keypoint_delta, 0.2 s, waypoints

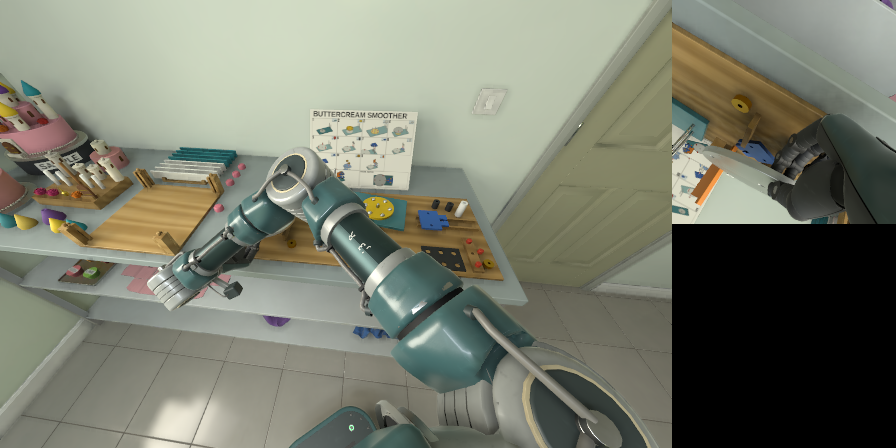R -225 461 409, 31 -18 94, 6 98 17, 2, tips 16 37 124, 23 53 123, 5 55 124, -12 55 120, -27 63 108. Base. Head -29 46. Camera 552, 0 72 69, 100 0 0

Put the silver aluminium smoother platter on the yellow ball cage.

R501500502498491496498482497t505539478i497485493m500490495r500499500l500500500 E501500
